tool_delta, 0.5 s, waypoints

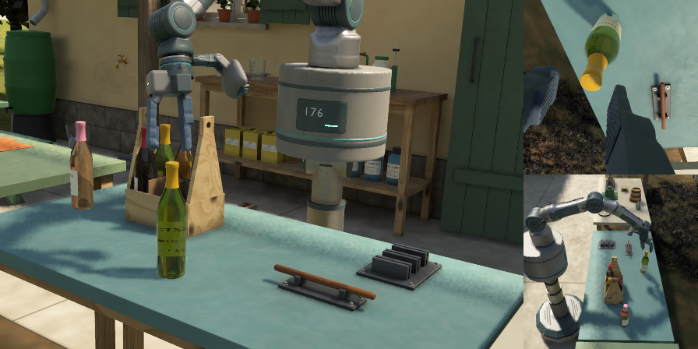R -149 243 1244, 13 95 -28, 91 0 42, 52. Base. Camera 514, 1 23 97, 100 -4 0

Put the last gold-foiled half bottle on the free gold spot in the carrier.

R507488564500500500499 B500500500
